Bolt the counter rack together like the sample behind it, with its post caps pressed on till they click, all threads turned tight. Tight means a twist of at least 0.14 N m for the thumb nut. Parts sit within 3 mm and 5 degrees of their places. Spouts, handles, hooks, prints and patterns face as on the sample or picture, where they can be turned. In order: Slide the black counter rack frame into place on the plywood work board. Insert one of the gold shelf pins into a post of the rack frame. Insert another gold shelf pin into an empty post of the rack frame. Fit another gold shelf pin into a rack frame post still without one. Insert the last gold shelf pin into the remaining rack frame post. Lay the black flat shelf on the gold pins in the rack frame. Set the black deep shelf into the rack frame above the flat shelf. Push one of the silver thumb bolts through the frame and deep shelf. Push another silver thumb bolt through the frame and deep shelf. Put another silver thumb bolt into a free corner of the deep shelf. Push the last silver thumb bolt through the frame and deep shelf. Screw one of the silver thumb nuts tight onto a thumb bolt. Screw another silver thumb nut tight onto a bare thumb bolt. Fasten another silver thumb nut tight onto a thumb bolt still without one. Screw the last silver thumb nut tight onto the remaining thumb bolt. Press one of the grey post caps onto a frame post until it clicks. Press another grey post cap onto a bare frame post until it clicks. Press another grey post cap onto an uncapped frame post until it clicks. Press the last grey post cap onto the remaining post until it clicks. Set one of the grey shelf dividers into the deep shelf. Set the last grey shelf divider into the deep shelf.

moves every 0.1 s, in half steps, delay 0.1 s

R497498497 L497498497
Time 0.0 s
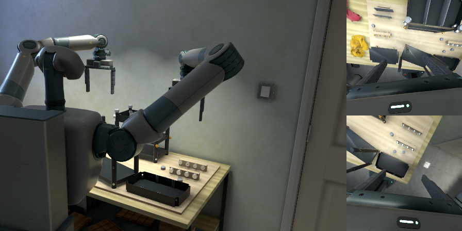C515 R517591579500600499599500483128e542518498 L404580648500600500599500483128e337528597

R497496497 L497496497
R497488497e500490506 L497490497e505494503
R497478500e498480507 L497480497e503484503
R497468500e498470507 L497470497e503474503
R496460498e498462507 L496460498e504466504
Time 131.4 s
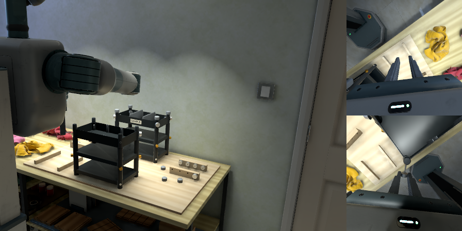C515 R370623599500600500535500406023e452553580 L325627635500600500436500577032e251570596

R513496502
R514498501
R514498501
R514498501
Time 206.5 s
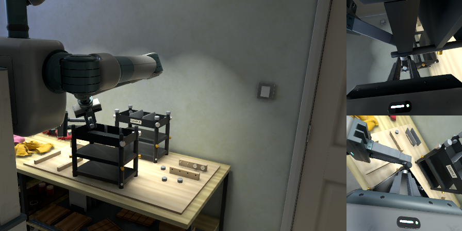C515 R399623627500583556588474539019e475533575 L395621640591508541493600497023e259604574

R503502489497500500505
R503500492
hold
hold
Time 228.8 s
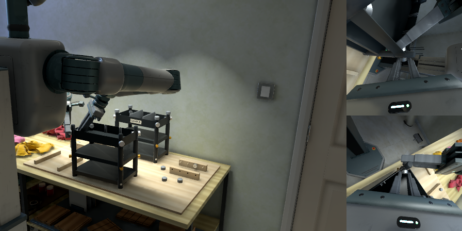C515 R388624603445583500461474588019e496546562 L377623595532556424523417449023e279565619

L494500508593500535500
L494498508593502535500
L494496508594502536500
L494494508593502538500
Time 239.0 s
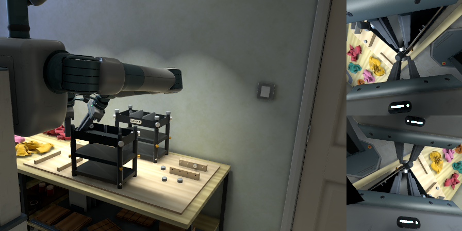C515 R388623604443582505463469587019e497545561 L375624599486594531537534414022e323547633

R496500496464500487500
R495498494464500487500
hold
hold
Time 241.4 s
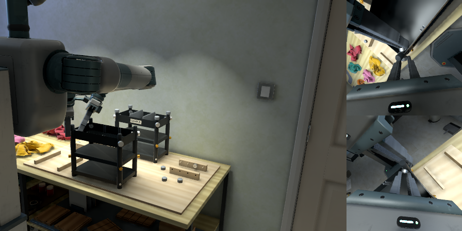C515 R388623602467580449464539585019e469545577 L375624599486594531538534414022e323547633

hold
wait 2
R499498499
R500500500496502498510
R501500501496502498505
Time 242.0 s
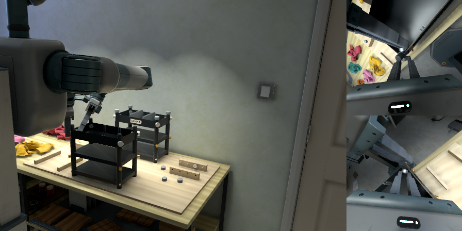C515 R388623602468578447464542583019e465547578 L375623599486594531537534414022e323547633

R503500500500500500500
R501500501525500510500e548484484
R501500501550502520500
R501500504571502528500
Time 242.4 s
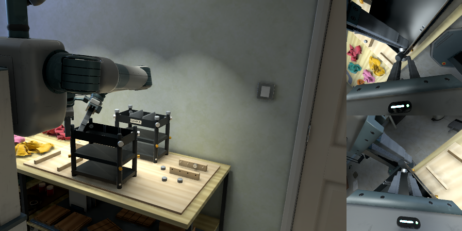C515 R388624603467579449464540584024e466546577 L375624599486594531537534414022e323547633

R500498506580502533500
R498496507585500534500e627500423
R496492504583500536500
R494488500566498529500
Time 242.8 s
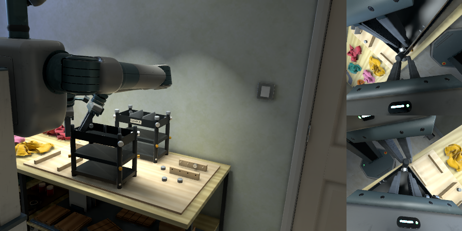C515 R388625604452587488462492592024e489543567 L375624599486594531537534414022e323547633

R493488495537498518500
R492492494
R490496495503500503500
R488498495
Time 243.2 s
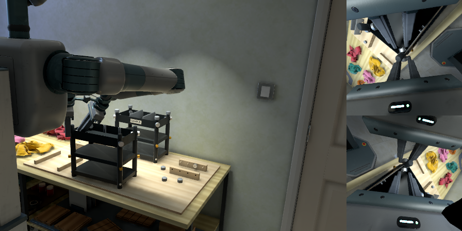C515 R388623605441580512464461585024e500545559 L376624598486594531536534413023e323547633

R486498494500500503497
hold
R488500492499498501479
hold
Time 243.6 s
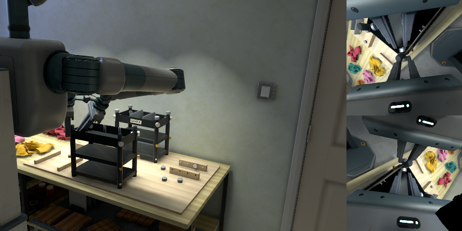C515 R388623605441579513465460585021e500545559 L375623598486594531536534413022e323547633

hold
hold
R493500490
R498500491499496501500
R502500493
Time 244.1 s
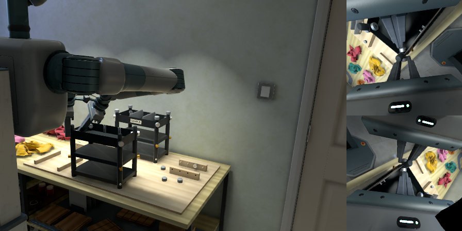C515 R388623605441580513465460585000e500545559 L375623598486594531537534413022e323547633

R506500497
R507500499
R507500499499500501524
hold
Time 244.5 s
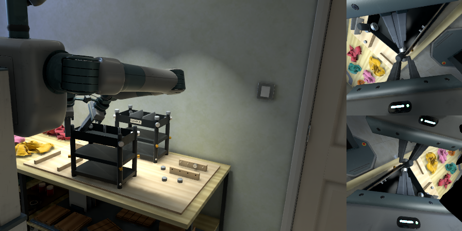C515 R388623604440579512464460584000e501546558 L375624598486594531536534413023e323547633

hold
hold
hold
R496498496
R492498494
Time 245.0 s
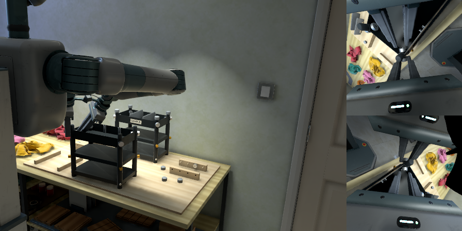C515 R389623604440579511464460584024e501546558 L375624599487594531536534413022e323547633

R492498494
hold
R496498496
hold
R492498494
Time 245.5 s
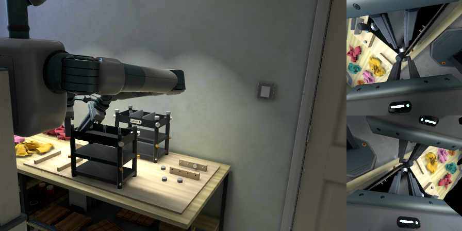C515 R388623604440579512464460584024e500546558 L375624599486594531537534413022e323547633

R490498492500500500500
R489498491
R486498491500500500497e493496507
hold
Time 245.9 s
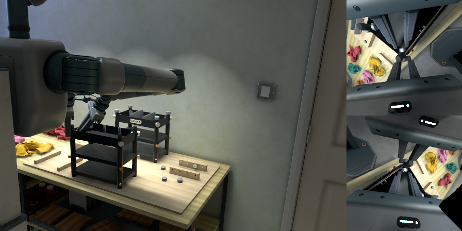C515 R388623604441580512464461584022e500546559 L375624599486594531537534413022e323547633

hold
hold
hold
R493498498500498503479
hold
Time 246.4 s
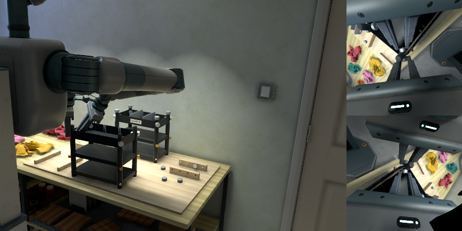C515 R387623603441580512464461585021e499545559 L375624599486594531537534414022e323547633

hold
hold
hold
hold
R495500497481500493500
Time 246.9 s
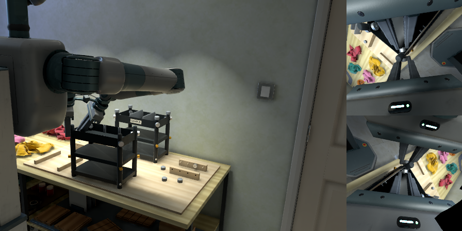C515 R387624603440579511464461585019e500545559 L375624599486594531537534414022e323547633

R496498496464500487500
R495498494465500485500
hold
hold
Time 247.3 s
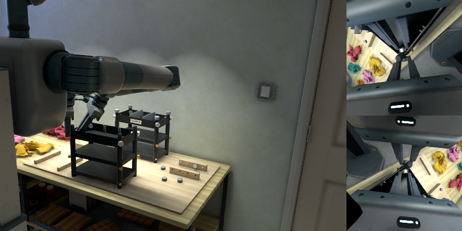C515 R387624603446584499461476589020e495543563 L375624599486594531537534414023e323547633

hold
R495498497497500500500
hold
hold
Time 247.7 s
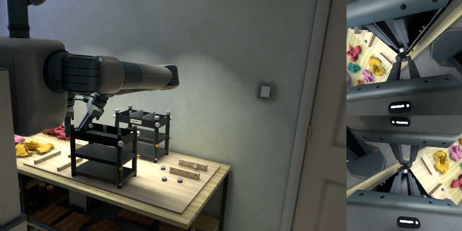C515 R387624603447585497461478590019e493542564 L375624599486594531537534414023e323547633

R496498496479502492500
R497498494463502485500
R495498494464502487500
hold
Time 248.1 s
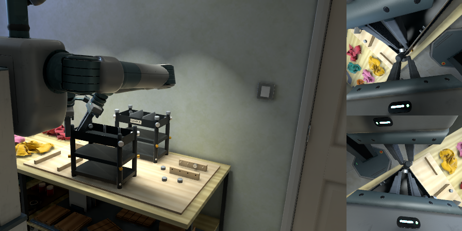C515 R387624603451586486460492591020e490542567 L375624599486594531538534414023e323547633

R496496496
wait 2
R499496499497500500500
R501496501497500500510
R504496502497500500504
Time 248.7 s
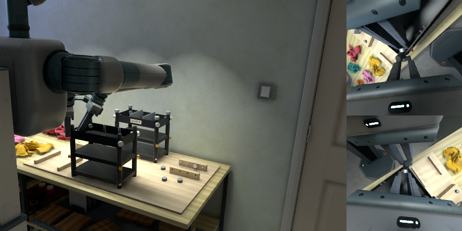C515 R387624603453587483460497592020e486542569 L375624599486594531538534414023e323547633

R505496503501500501500
R501498504523500511500e532502479
R501496504544500519500
R500494503543500518500
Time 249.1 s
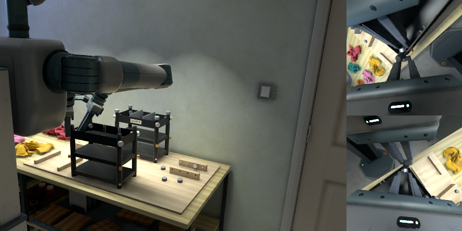C515 R388624603452586485460494591023e488542568 L375624599486594531537534414023e323547633

R497492500
R493496495
R490496495503500503500
R490496495
